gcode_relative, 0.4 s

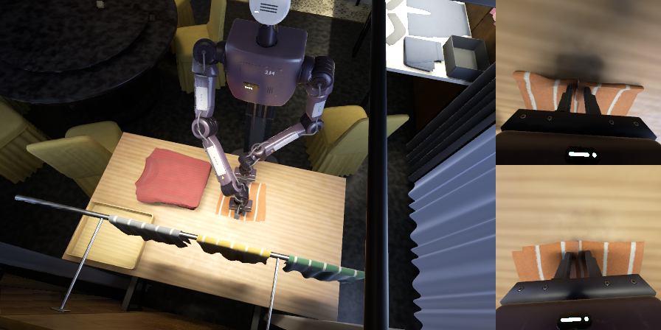R 496 9 815, 14 1 -99, 7 -100 0, 26. L 332 -4 815, 18 1 -98, -7 100 0, 22. Base. Camera 942 78 2265, -45 -5 -89, -20 98 4

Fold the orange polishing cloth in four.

T1 G91 G1 X0.0 Y0.0 Z0.0 A0.0 B0.0 C0.0 S21.4
T2 G91 G1 X0.0 Y0.0 Z0.0 A0.0 B0.0 C0.0 S21.5
